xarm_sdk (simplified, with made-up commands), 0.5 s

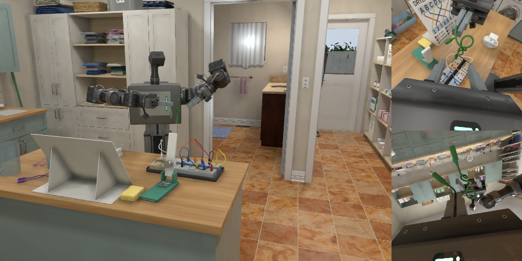R 694 110 365, 19 98 -8, -98 19 1, 3. L 675 207 352, 11 -77 -63, -99 -7 -9, 54. Base. Camera 2264 120 631, -97 7 -25, 7 100 0
right.set_servo_cartesian([693.9, 110.0, 365.3, 174.2, 85.3, -106.7])
right.set_gripper_position(22)
left.set_servo_cartesian([675.1, 206.7, 352.2, -172.3, -50.5, -92.0])
left.set_gripper_position(414)
base.move(0.0, 0.0, 0.0)

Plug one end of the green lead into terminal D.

right.set_servo_cartesian([693.9, 110.0, 365.4, 174.3, 85.4, -106.6])
right.set_gripper_position(27)
left.set_servo_cartesian([680.4, 175.3, 308.8, -173.8, -53.4, -90.9])
base.move(-0.1, 0.0, 0.0)
